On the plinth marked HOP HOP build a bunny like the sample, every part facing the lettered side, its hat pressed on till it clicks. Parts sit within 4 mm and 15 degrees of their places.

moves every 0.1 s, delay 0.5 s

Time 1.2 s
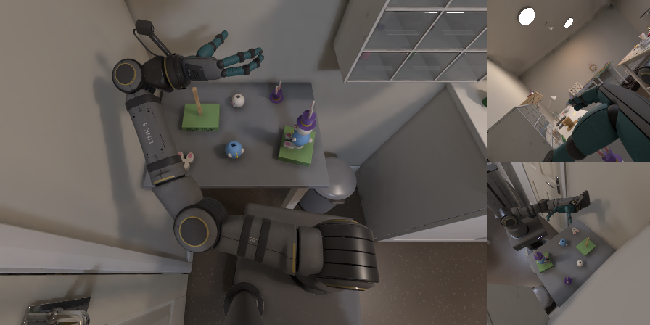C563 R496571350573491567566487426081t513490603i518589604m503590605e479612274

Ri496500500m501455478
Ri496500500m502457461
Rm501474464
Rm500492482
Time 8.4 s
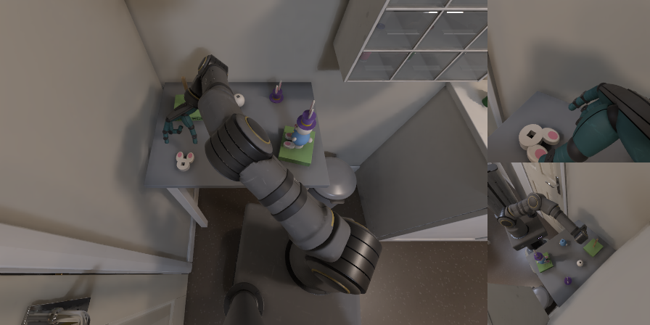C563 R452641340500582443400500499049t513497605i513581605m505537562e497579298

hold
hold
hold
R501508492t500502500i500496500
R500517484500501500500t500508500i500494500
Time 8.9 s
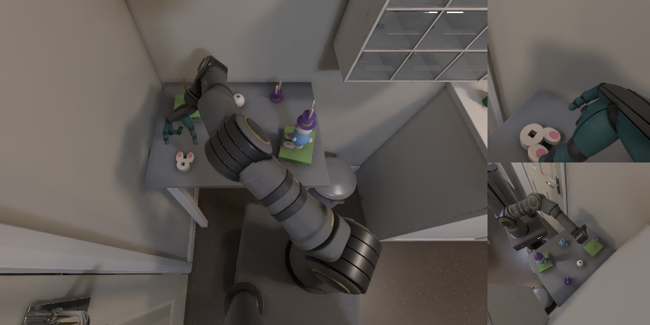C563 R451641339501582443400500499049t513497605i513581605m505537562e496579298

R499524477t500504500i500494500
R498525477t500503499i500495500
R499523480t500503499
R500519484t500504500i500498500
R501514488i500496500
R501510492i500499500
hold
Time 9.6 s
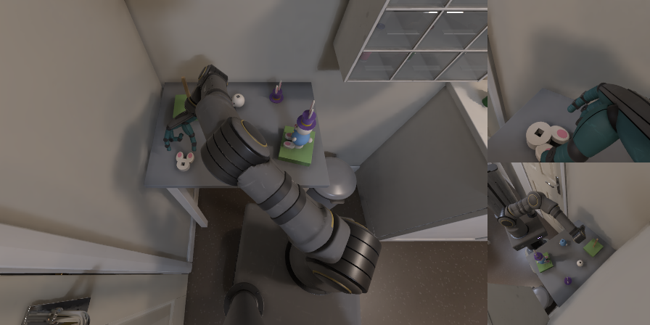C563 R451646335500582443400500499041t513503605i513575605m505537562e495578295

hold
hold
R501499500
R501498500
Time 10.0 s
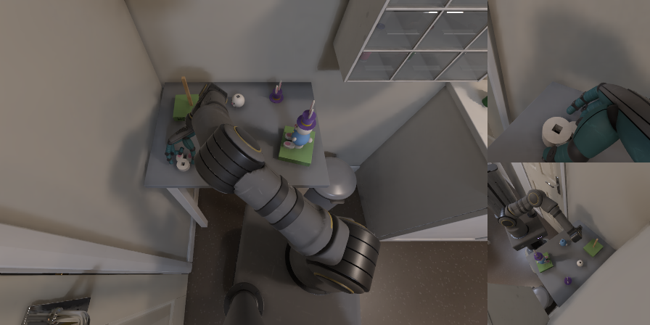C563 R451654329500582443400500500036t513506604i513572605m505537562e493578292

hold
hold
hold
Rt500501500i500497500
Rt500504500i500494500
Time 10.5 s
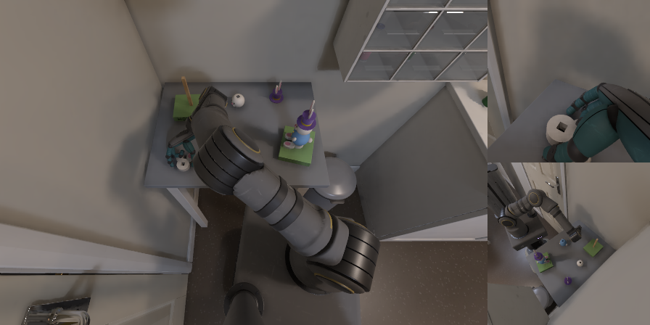C563 R451655328500582443400500499035t513507605i513571605m505537562e493578292

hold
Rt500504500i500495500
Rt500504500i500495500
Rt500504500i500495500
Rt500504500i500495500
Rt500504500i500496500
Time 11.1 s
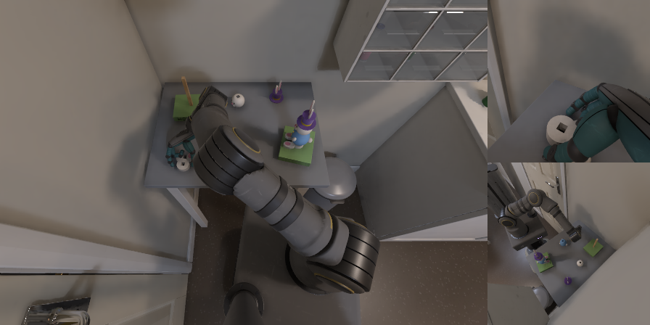C563 R451655328500582443400500499033t513508605i513569605m505537562e493578292

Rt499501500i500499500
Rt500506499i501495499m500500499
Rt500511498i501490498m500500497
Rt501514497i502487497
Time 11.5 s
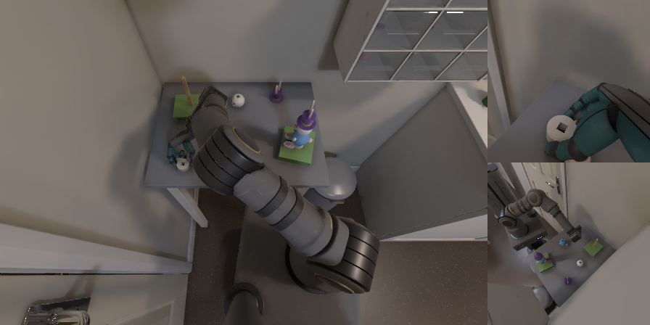C563 R451655328500582443400500499025t513512605i513562605m505537562e493578292

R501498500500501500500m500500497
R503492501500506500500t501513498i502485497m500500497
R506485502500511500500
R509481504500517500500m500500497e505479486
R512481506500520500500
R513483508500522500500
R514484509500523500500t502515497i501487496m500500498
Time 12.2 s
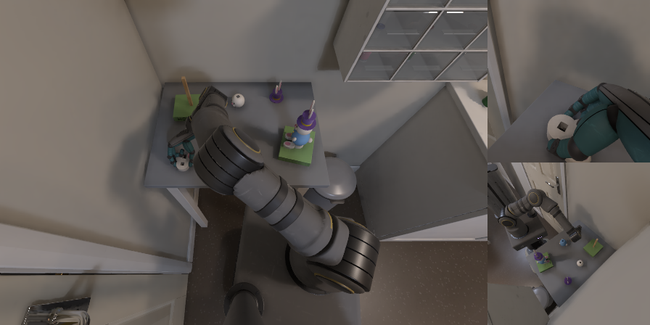C563 R451655328500582443400500500021t513516604i513560605m505537559e493578292

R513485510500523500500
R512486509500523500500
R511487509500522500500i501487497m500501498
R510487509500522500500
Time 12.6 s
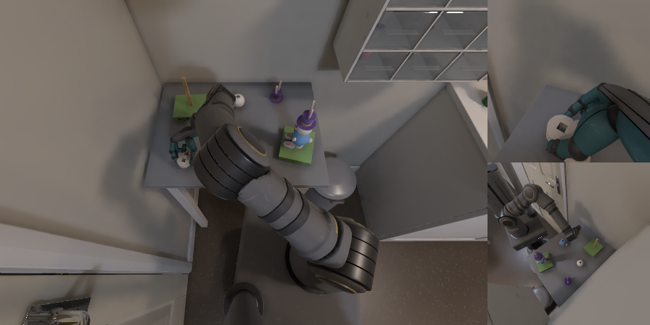C563 R453650329490582444402500518021t513515605i514559605m505537556e494571288

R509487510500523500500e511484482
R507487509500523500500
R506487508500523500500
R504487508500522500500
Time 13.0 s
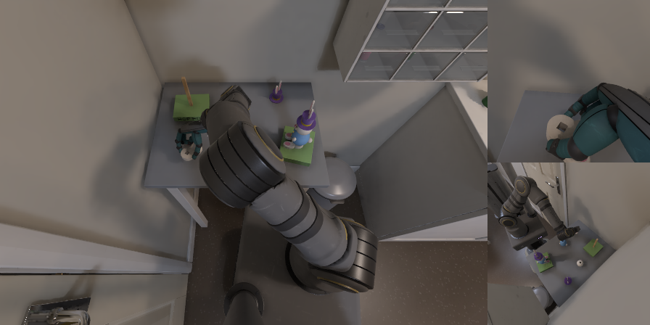C563 R457644332474582449411500545021t514515604i513559605m505537554e499563283

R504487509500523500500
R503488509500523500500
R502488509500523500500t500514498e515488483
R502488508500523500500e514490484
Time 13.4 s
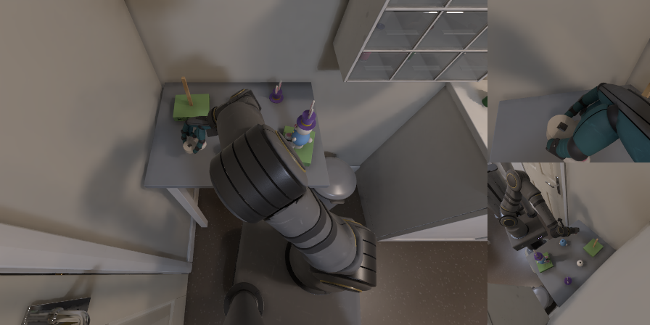C563 R459640336461582458427500569021t514515604i513560605m505538552e503557276

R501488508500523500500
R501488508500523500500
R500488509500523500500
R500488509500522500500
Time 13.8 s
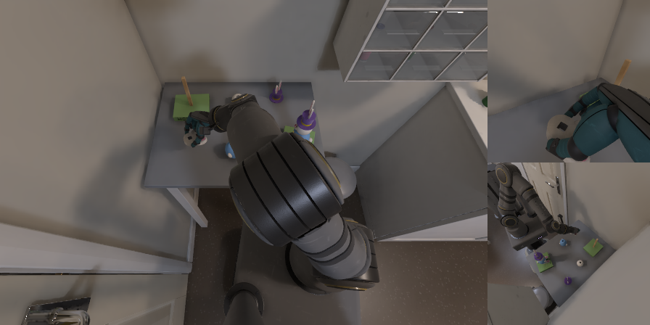C563 R460635339450582471449500586021t514515604i513560605m505538552e509551270

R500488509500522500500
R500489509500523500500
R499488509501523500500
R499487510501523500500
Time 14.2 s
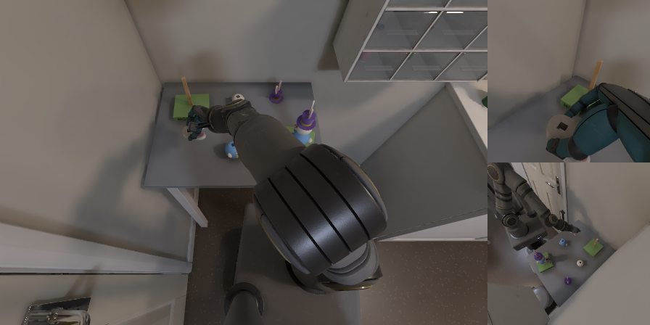C563 R460631343444582486476500597021t514515605i513560605m505538552e515548265

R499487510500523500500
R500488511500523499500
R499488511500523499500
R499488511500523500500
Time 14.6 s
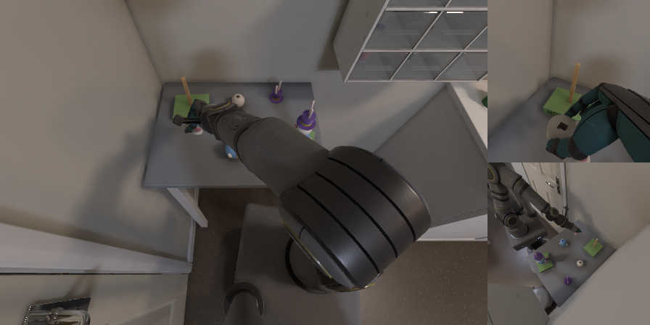C563 R460627346442582502504501600021t514515605i513560605m505538552e520545264

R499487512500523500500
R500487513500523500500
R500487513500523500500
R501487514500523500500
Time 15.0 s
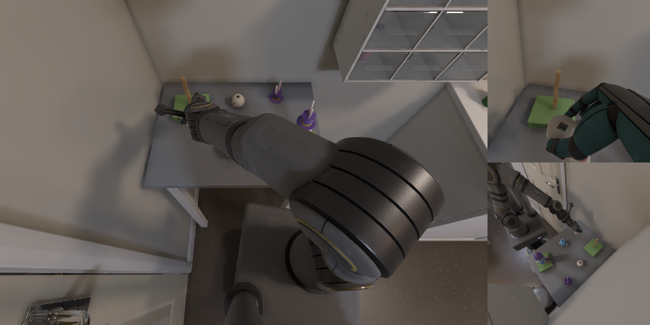C563 R459623351445582519532500595021t514515605i513560605m505538552e521545265

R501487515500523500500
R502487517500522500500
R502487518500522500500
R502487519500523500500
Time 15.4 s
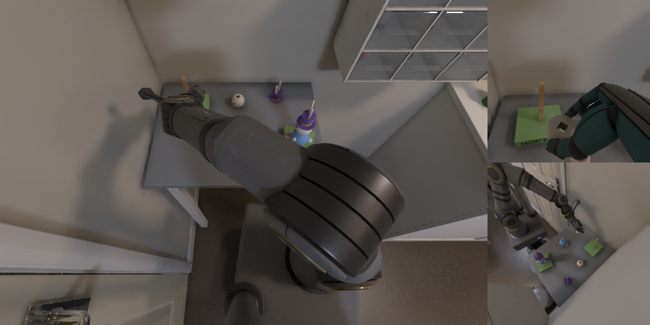C563 R459618355453582533558500581021t514515605i513560605m505538552e516547265

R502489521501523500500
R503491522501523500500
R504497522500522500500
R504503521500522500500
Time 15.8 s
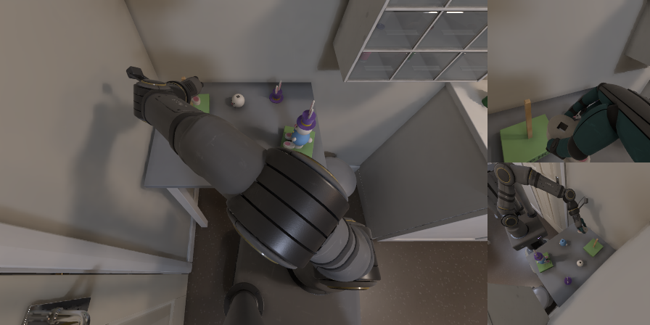C563 R459614361465582545579500562021t514515605i513560605m505538552e507552267

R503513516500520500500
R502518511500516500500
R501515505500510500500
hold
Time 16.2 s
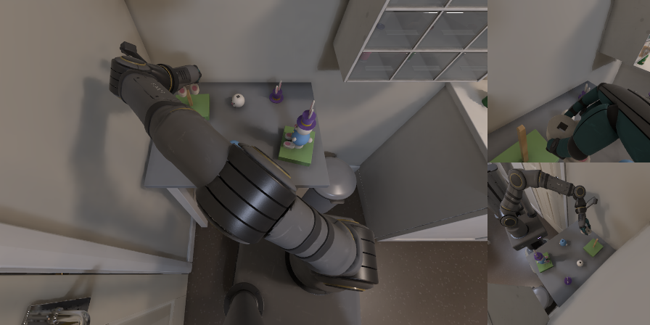C563 R460610368479582553593500537021t514515605i513560605m505538552e498560274

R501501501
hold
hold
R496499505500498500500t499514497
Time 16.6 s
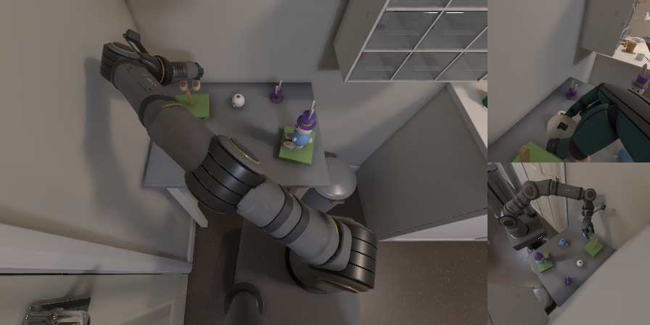C563 R461613374493582557599500512021t514515605i513560605m505538552e492573284

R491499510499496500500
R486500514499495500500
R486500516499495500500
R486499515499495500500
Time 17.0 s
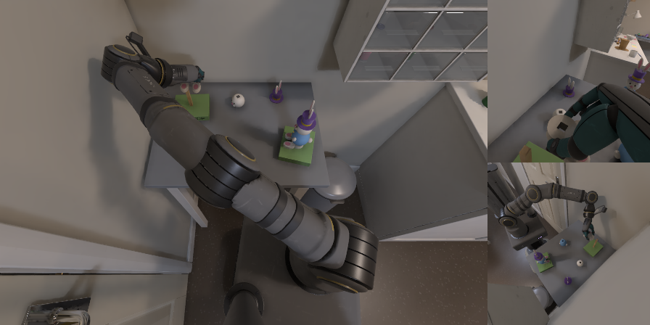C563 R461615375496582557600500508021t514515605i513560605m505538552e491576286

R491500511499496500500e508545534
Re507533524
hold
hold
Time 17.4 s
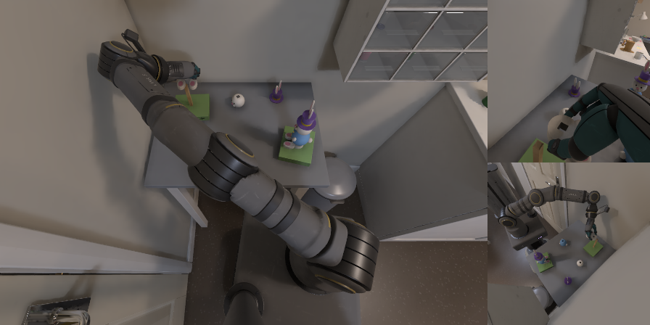C563 R458615378493583556599500512021t512515605i513560605m505538552e491580290

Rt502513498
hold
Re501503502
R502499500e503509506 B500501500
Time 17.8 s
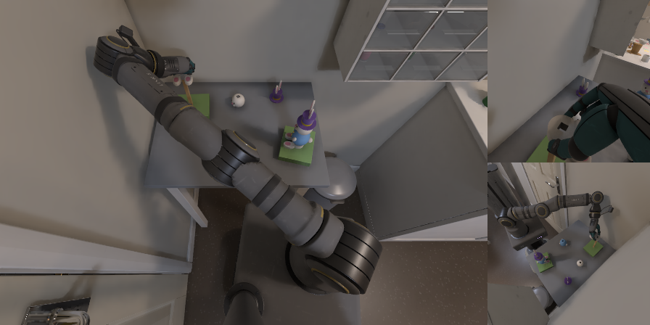C563 R454615381491583554599499516021t512515604i513560605m505538552e492593300

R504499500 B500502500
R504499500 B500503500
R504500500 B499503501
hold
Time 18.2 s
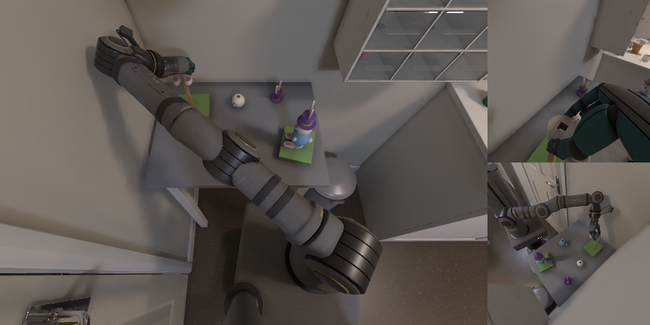C563 R454615381491583555599500516021t513515605i513560605m505538552e493594301

hold
R503499500
hold
hold
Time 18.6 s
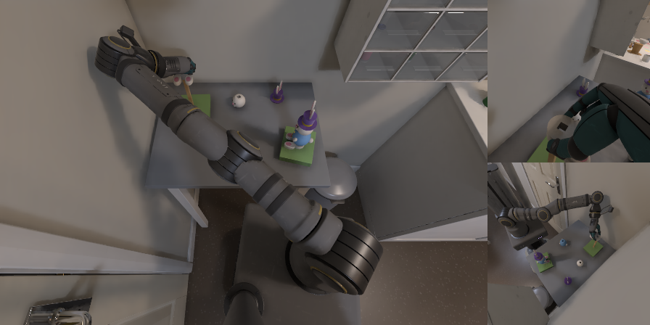C563 R455615381491583555599500517021t513515605i513560605m505538552e494599304

hold
hold
R501498501
R502497503501500500500
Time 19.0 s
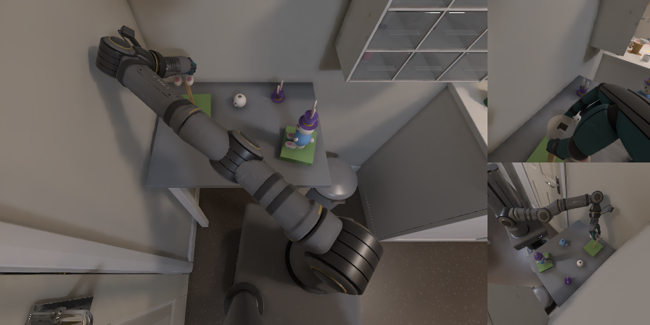C563 R455615381491583555599500516021t513515605i513560605m505538552e495600305

R503494505
R505493507502501499500e494476486
R508493506e491466482
R511494504
R514496502
R517498499
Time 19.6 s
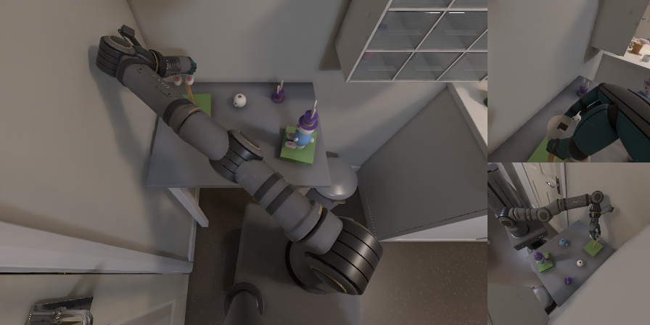C563 R455615382491583555599500516021t513515605i513560605m505538552e495599305

R518501496
R518504494499500501500
R516505493498500501500
R513504494
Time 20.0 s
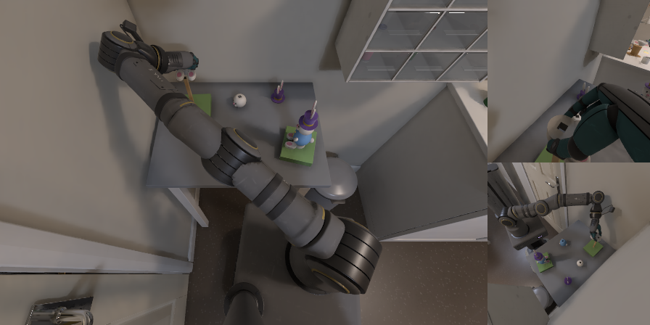C563 R458613384493582556599498515021t513515605i513560605m505538552e493589299

R509502496
R504501498499499500500
hold
R501500500
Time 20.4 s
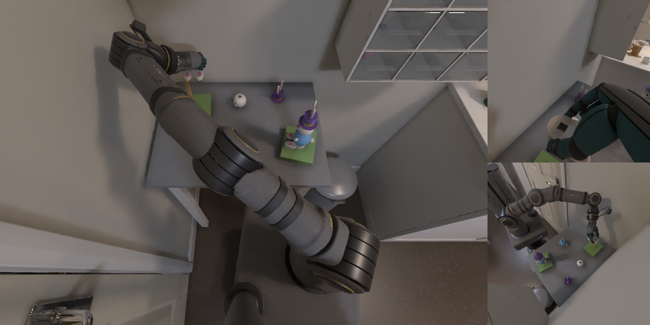C563 R463613383492582556599499516021t513515605i513560605m505538552e493577291

hold
hold
B500503500
B498513500
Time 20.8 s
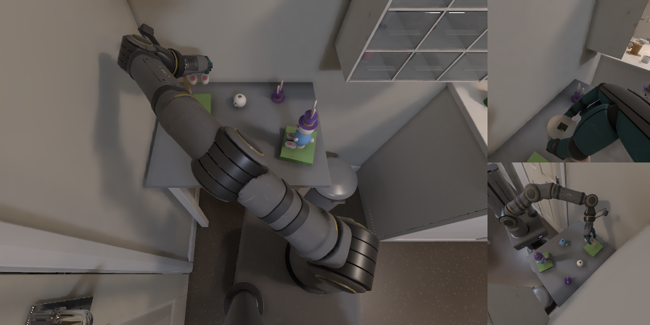C563 R466614382491583555599500516021t513515605i513560605m505538552e493573288

B496525500
B495531500
B496524500
hold
hold
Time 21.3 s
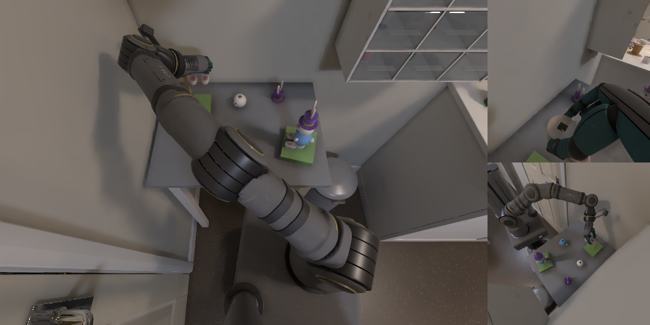C563 R466614382491583554599500517021t513515605i513560605m505538552e493573288

hold
hold
hold
hold
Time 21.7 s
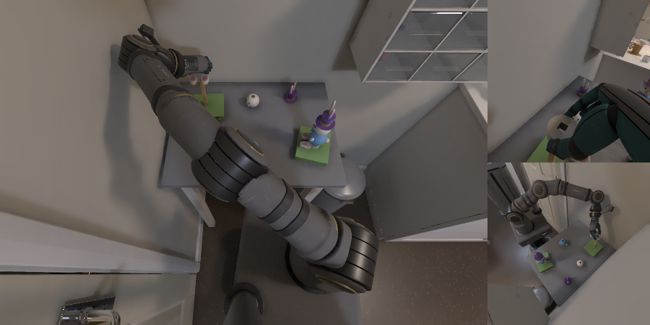C563 R467615382491583554599499517021t513515605i513560605m505538552e496573288

hold
R500502501
R499504502
R499506504
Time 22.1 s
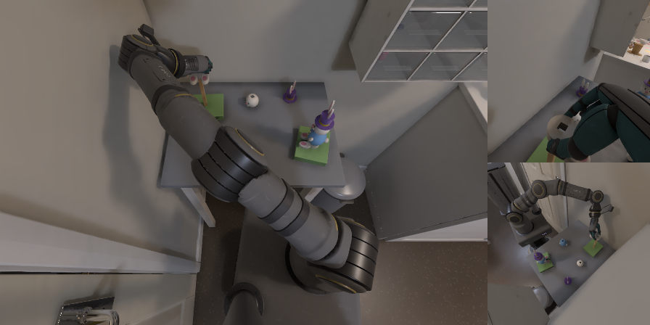C563 R466615382491583554599500517021t513515605i513560605m505538552e494573288

R499506504500501501500
R500506503
R500506501
R501506500
R501506500
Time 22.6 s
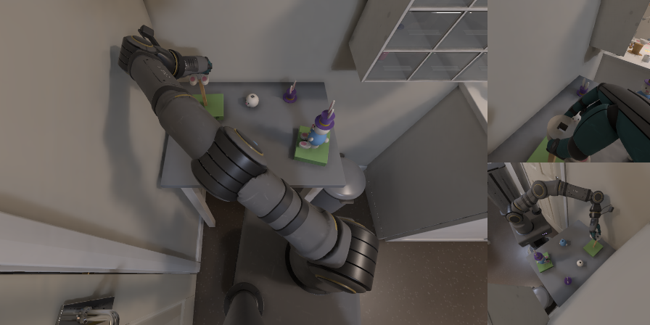C563 R466616382491583554599500517021t513515605i513560605m505538552e493573288

R501506500
R501506500
hold
hold
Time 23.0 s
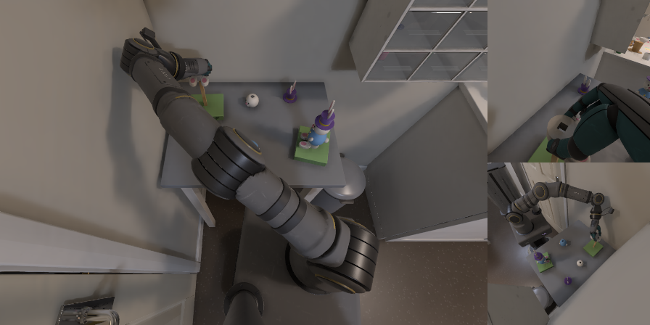C563 R466618383491583555599500516021t513515605i513560605m505538552e493575289

hold
R501509500
R501520500
R501533500
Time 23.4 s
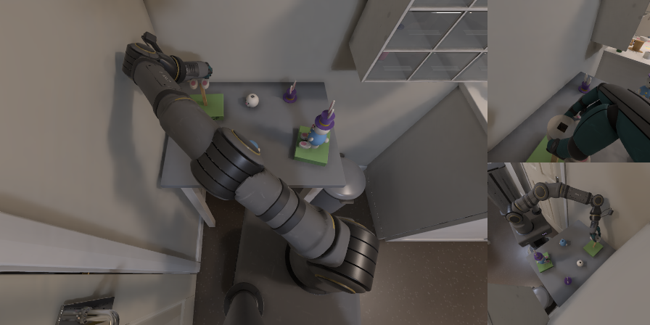C563 R466620383491583555599500516021t513515605i513560605m505538552e492576289

R501540500
R501544500
R501543500
R501538500
R502531500
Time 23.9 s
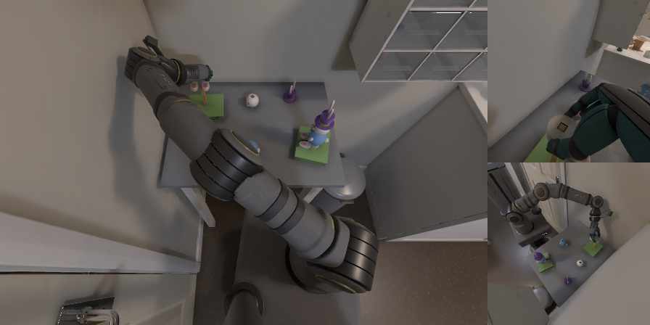C563 R465623383491583555599500516021t513515605i513560605m505538552e492577289

R502523500
R502516500
R501508500
R501503500
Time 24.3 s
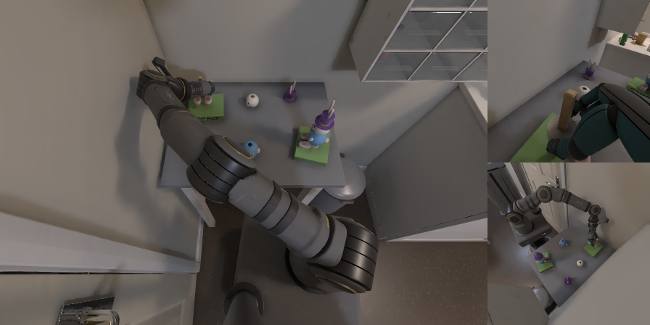C563 R465639383491583555599500516021t513515605i513560605m505538552e489582290

hold
hold
R502499499
R503499498
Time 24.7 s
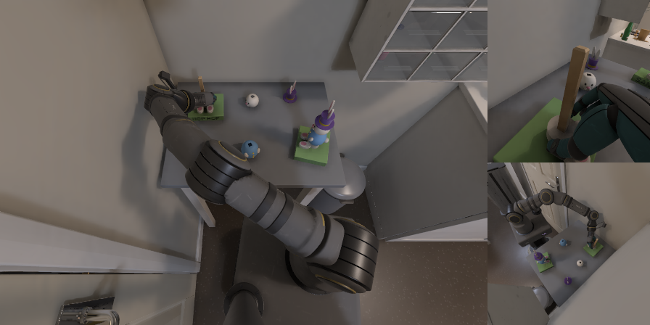C563 R466648383491583555599500516021t513515605i513560605m505538552e488586290

R505499495
R507499493
R510499490
R511499489t500515497
R510499490
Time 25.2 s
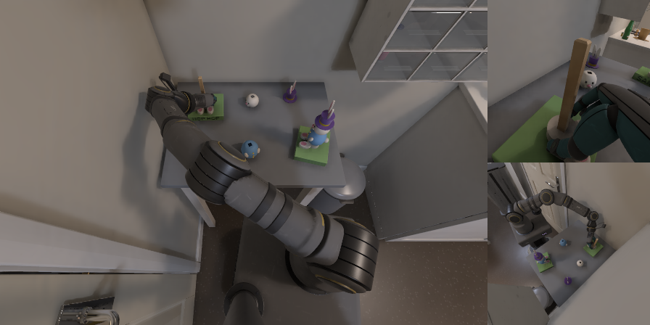C563 R466649383491583555599500516021t513515605i513560605m505538552e488586290

R507499492499500500500
hold
R502500498
hold
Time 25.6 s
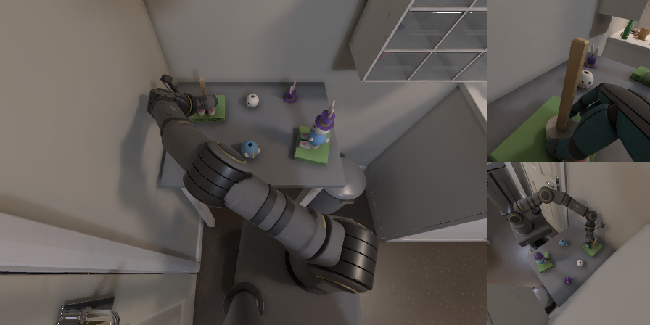C563 R467649381491583555599500516022t514514605i513559605m505538552e488583288

hold
R502499499t500508499i501494499
Rt499500500i499500500
R502498498t500499500i500501500
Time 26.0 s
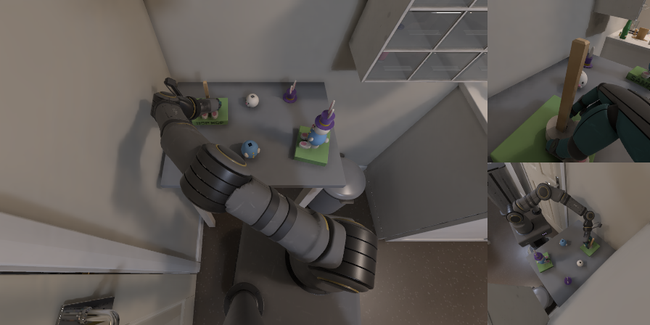C563 R470649378491584554599501516022t514514605i513559605m505538552e488580285

Rt500499500i500502500
R501497498t500499500i501502500
R501495498500499500500t500498500i500503500
R505488495499496502500t499493499i500510500m500499504
R509481491497493504500t499488499i500515500m500500505
R517474486495488506500t499485500i500518500m500500506
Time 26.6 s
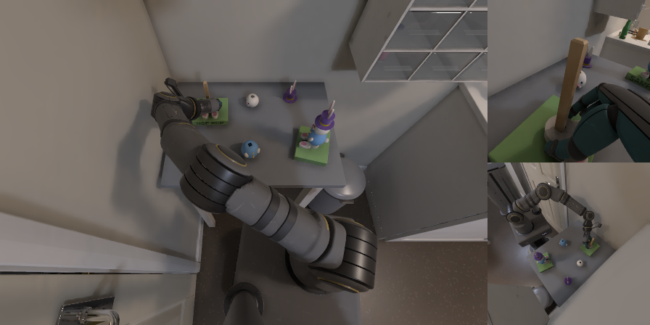C563 R470649377491584554599500516025t514512605i513560605m505538552e488580285

R522472483493485507500t499484499i500517499m500500505
R528474482492484507500i500512499m500500504
R530477482491483507500t500495499m500499503
R532481481490483507500i500502499
